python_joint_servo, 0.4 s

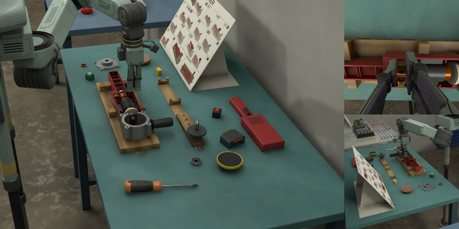R joints -66 108 65 133 59 94 -73, 526 -37 103, 0 0 -100, 1 -100 0, 13. Torso joints 617. Base. Camera 178 -1494 974, 26 79 -55, 95 -30 3
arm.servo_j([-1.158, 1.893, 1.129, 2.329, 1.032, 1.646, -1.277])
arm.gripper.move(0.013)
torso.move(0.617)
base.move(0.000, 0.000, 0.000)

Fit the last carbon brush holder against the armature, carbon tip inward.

arm.servo_j([-1.158, 1.886, 1.150, 2.343, 1.052, 1.631, -1.281])
arm.gripper.move(0.000)
